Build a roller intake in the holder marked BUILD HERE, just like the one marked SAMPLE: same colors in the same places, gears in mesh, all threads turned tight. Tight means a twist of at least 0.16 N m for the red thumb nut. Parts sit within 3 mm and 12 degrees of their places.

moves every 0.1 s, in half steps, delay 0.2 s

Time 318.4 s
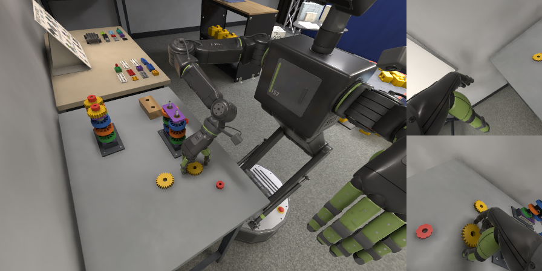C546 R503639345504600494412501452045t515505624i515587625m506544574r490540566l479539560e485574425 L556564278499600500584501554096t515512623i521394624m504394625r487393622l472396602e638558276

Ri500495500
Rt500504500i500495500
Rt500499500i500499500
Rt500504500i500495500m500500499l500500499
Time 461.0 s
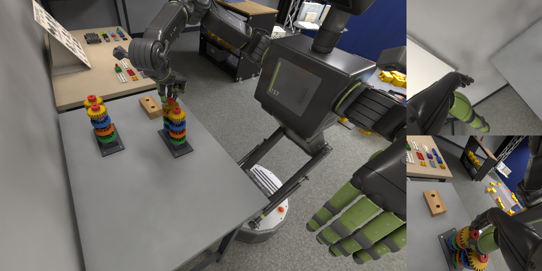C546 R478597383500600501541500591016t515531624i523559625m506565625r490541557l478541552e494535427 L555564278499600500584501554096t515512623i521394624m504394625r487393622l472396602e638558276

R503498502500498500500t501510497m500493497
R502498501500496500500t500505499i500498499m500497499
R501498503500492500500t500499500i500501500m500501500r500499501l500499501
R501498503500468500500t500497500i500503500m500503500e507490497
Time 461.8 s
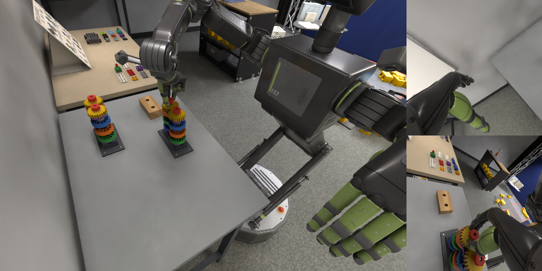C546 R478597382500600501508499600023t515527624i523563625m506568625r490541557l478541552e495534427 L556564278499600500584501554096t515512623i521394624m504394625r487393622l472396602e639558276

R502498501500394500500i500504500r500500502l501500501
R503498502500392500500r500498503l500500503
R503498502502392501500t500499500r500499506l500499503e499494574
R504498500500394500500l500499503
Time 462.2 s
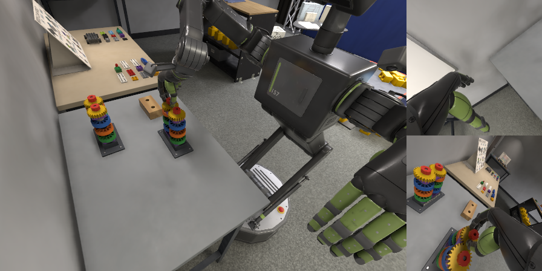C546 R478597382500600500433500575026t515526624i523566625m506569625r490541558l478541552e496530435 L556564278499600500584501554096t515512623i521394624m504394625r487393622l472396602e638558276

R506498501500394500500
R505498503500392500500r500500502l501500502e497532604
R502498504500392500500r500500502
R501498506500396500500r500500502l500500502
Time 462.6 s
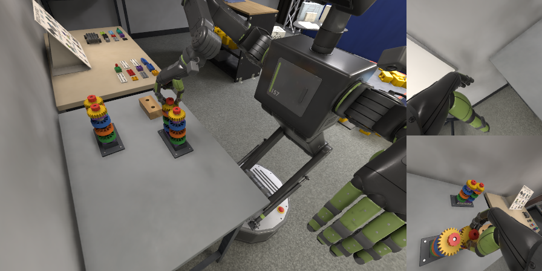C546 R479597382500600501400500502028t515525624i523568625m506568625r490540563l478540556e495532453 L556564278499600500584501554096t515512623i521394624m504394625r487393622l472396602e638558276

R503498507500400500500e508554587
R502498504500406500500l500500502
R501498503501412498500
R500500504499420497500l501499501
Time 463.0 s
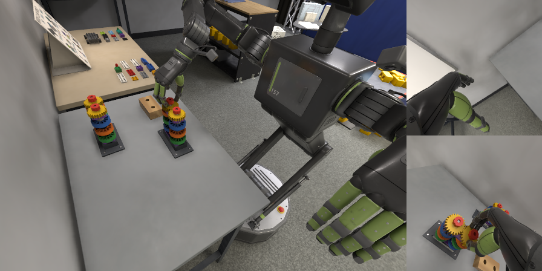C546 R480597382499600501428500431028t515525624i523568625m506568625r490540566l478540558e496542475 L555564278499600500584501554096t515512623i521394624m504394625r487393622l472396602e638558276

R498498503498450499500
R499498502498482499500
hold
hold
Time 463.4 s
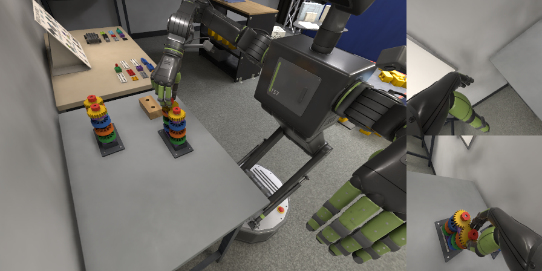C546 R479597382499600501468500405028t515525624i523568625m506568625r490540566l479539559e496550481 L555564278499600500584501554096t515512623i521394624m504394625r487393622l472396602e638558276

R502498504500504500500t500504500i500496500m500495500
R501500503500506500500
R502500501500508500500i500496500m500495500
R502498501500516500500t500503500i500496500
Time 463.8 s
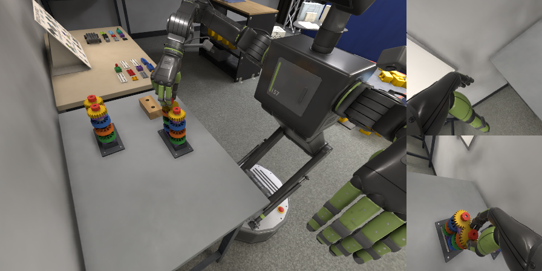C546 R479597383499600500466500406024t515527624i523566625m506566625r490540566l479539559e496550481 L556564278499600500584501554096t515512623i521394624m504394625r487393622l472396602e638558276

R502498501500542500500t500499500i500496500m500500499e504476490
R500498500500568500500i500496500
R501498498500584500500i500496500e493466458
R500498500500594500500t501503500i500500499m500498500
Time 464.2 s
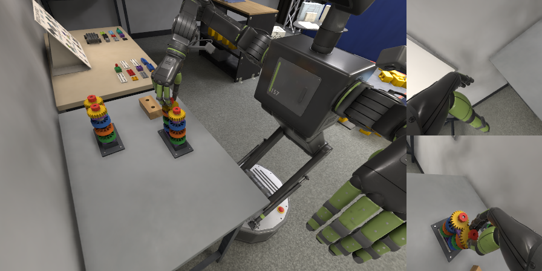C546 R479597382500600501445500416021t515528624i523562625m506565625r490540566l479539559e496547480 L555564278499600500584501554096t515512623i521394624m504394625r487393622l472396602e638558276

R498498499499600502500t501508498i500499499m500496499r500500499l500500499
R498498499499604502500t501513497i499497498m500494498r500500497l500500497
R497500501500608500500t501512497m500493498l501500497
R497498501500608500500i499496499r500500497e505458393
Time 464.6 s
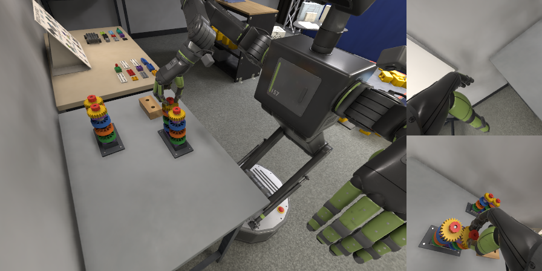C546 R479597382499600500404500473017t515530624i524560624m506565625r490540565l479539559e494539468 L556564278499600500584501554096t515512623i521394624m504394625r487393622l472396602e638558276

R499498502500608500500m500493497r500500497l501501498
R500498504500608500500l500500498e507484408
R499500506498608499500r500500497l500500498e511490417
R499500506498606499500r500500497l500500498
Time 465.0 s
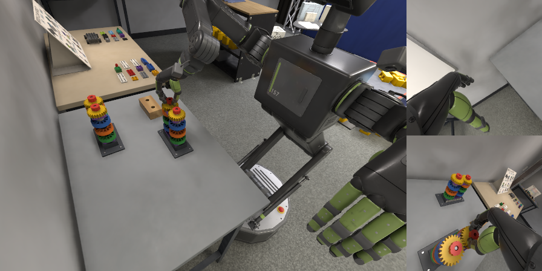C546 R478597382499600500414499551016t515531624i523559624m507564625r491540561l479540555e495531446 L556564278499600500584501554096t515512623i521394624m504394625r487393622l472396602e638558276

R500498504500606500500e502510443
R500498504500606500500r499501498l500501498
R501498506500606500500
R500498507500604500500
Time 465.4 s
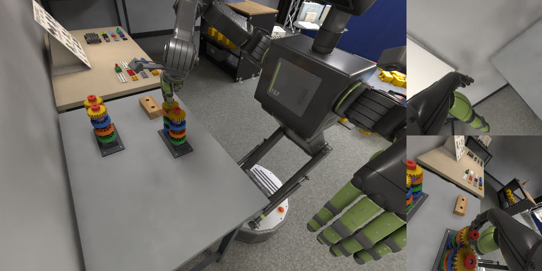C546 R478597382499600501479499598016t515531624i523559624m507564625r491540558l479540553e496531431 L556564278499600500584501554096t515512623i521394624m504394625r487393622l472396602e638558276

R501498506499574502500r500501499l500501499
R502498504497532501500
R502498504498506499500t501509498m499493498r500501499
Rt500506499i500498500m499495499r500501499l500501499
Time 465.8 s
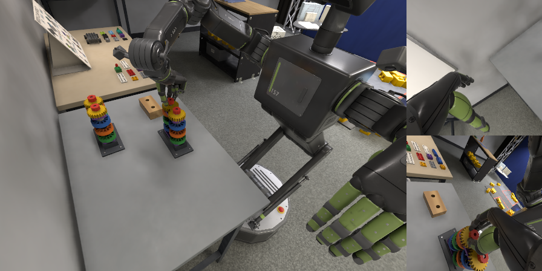C546 R478597383499600501541499591016t515531624i523559624m507564625r490541557l478541552e494535427 L555564278499600500584501554096t515512623i521394624m504394625r487393622l472396602e638558276

hold
R501498503500496500500t500503499i500499500m500498499
R501500503500492500500t500500499i500501500m501500500r500499501l500499501e505494496
R501500503500468500500t500498500i500503500m501503500e508490495
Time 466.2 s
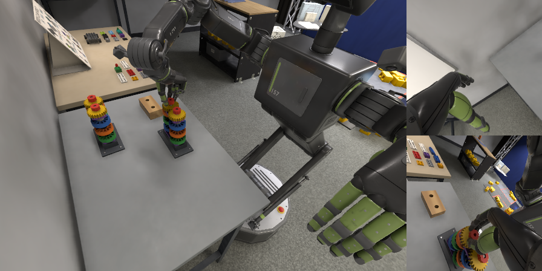C546 R478597383500600501541500591016t515530624i523559625m506564625r490542556l478542551e494536427 L556564278499600500584501554096t515512623i521394624m504394625r487393622l472396602e639558276

R500498500500436500500t500497500i500504500m500504500
R501498498500412500500t500497500
R500498500500400500500t500498500m500501500
R502498501500394500500e506476539
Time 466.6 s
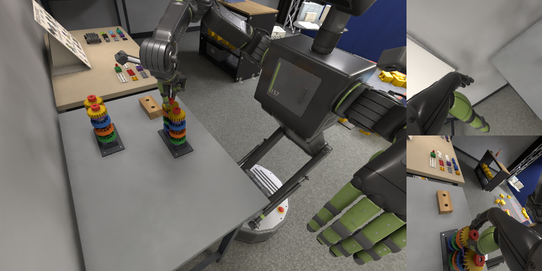C546 R478597382500600501508499600022t515528624i523562625m507567625r490541557l478541552e495534427 L556564278499600500584501554096t515512623i521394624m504394625r487393622l472396602e638558276

R502498501500392500500i500502500r500500501l501500501
R503496502500392500500t500499500i500504500r500500503l500500503
R503498502500394500500l500499503
R504498500500394500500m499501500r500500506e498504583
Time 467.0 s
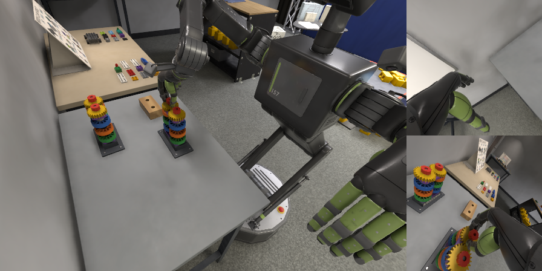C546 R478597382500600501433500574025t515526624i523564625m507568625r490541558l478541552e496530435 L556564278499600500584501554096t515512623i521394624m504394625r487393622l472396602e638558276

R503498502500394500500i500502501l501498504
R503498502500392500500r500500504
R503498502500392500500i500501500r500500502e501544606
R504498505500396500500r500500502l500500502
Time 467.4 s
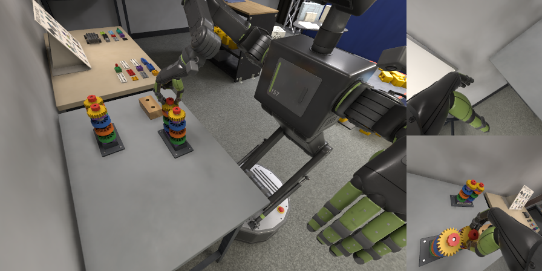C546 R479597382500600501400500502028t515526624i523568625m506569625r490541564l478539557e495531454 L556564278499600500584501554096t515512623i521394624m504394625r487393622l472396602e638558276

R503498507500400500500
R501500506500406500500
R500498504498412499500e507540546
R500500504499420497500
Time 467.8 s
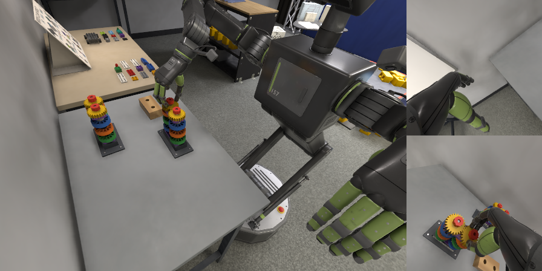C546 R480597382499600501428500431028t515526624i523568625m506569625r490541566l478539559e496542475 L556564278499600500584501554096t515512623i521394624m504394625r487393622l472396602e638558276

R499498502498450499500
hold
hold
hold
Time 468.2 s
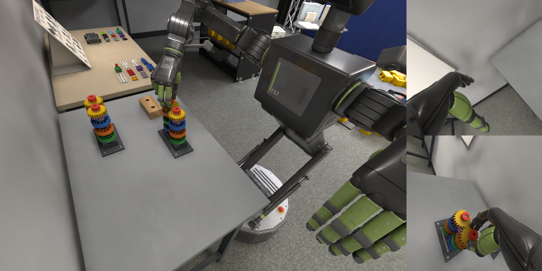C546 R479597382499600500468500405028t515525624i523568625m506569625r490541566l478539559e496549481 L555564278499600500584501554096t515512623i521394624m504394625r487393622l472396602e638558276

R501500503501502498500t500504500i500496500m500495500
R501500503501506498500
R502498501500510500500i500496500m500495499
R502498501499516502500t500503500i500496500m500494499
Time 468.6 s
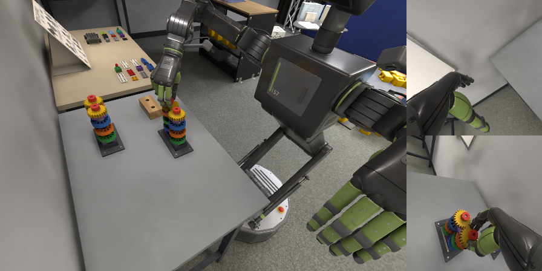C546 R479597383500600500466500406024t515527624i523567625m506567626r490541566l478539559e496549481 L556564278499600500584501554096t515512623i521394624m504394625r487393622l472396602e638558276

R502498501500540500500t500498500i500496500m500499499
R500498500500568500500i500496500
R501498498500584500500i500496500
R501498498500594500500t501502500i500501500e487464438
